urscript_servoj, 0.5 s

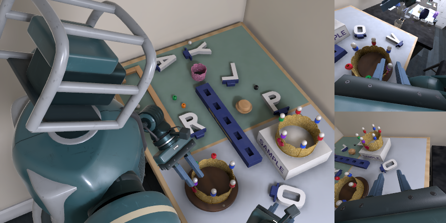R joints -5 54 -14 131 -143 48 16, 438 -219 143, 71 38 -59, 46 -89 0, 36. L joints -11 15 -30 134 -145 70 -32, 294 -17 105, 29 -74 -60, -94 -35 -1, 29. Torso joints 441. Base. Camera -2 -488 1145, 25 55 -80, 90 -43 -1
servoj([-0.0926, 0.9351, -0.2389, 2.2811, -2.4939, 0.8349, 0.2871]) # right
rq_move(171) # right
servoj([-0.1995, 0.2653, -0.5269, 2.3327, -2.5304, 1.2169, -0.5582]) # left
rq_move(189) # left
set_torso([0.441])
set_base([0.000, 0.000, 0.0000])

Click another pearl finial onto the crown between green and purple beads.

servoj([-0.0927, 0.9340, -0.2397, 2.2803, -2.4948, 0.8348, 0.2866]) # right
servoj([-0.1704, 0.2641, -0.5140, 2.3749, -2.5352, 1.2890, -0.5119]) # left
rq_move(185) # left
